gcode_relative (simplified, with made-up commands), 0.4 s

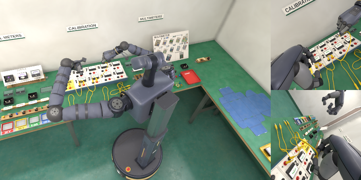R 549 -18 272, 34 28 -90, 4 95 31, 1, tips 18 34 106, 19 56 109, 6 45 62, -10 43 56, -22 42 51. L 499 210 356, -14 -25 -96, -89 45 1, 13, tips 18 -27 107, 17 -67 108, 6 -43 74, -10 -40 66, -22 -39 60. Base. Camera -406 582 1343, 43 -45 -78, -65 -76 8

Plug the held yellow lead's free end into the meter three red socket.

T1 G91 G1 X1.6 Y-12.4 Z-7.5 A1.5 B10.4 C-12.6 S0.1
T2 G91 G1 X-24.4 Y29.3 Z12.9 A3.5 B-2.3 C3.9 S13.3
